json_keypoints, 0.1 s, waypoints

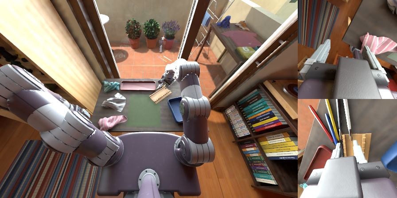R 613 -155 69, 20 0 -98, -69 -71 -14, 34. L 262 462 132, 0 1 -100, 30 -95 0, 94. Base. Head 0 57. Camera 12 1 765, 54 0 -84, 0 -100 0
{"right": {"points": [588.6, -154.9, 187.0, 631.3, -135.8, 73.3, 594.1, -174.2, 65.6]}, "left": {"points": [261.7, 461.9, 251.8, 278.9, 408.1, 131.5, 244.7, 516.9, 132.1]}, "base": [0.0, 0.0, 0.000], "head": [0.000, 1.002]}

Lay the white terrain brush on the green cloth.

{"right": {"points": [591.9, -159.5, 185.3, 634.6, -140.1, 71.6, 597.7, -178.8, 63.9]}, "left": {"points": [261.9, 462.5, 251.3, 279.0, 408.8, 131.0, 244.8, 517.5, 131.6]}, "base": [-0.1, 0.0, 0.000], "head": [-0.002, 1.001]}
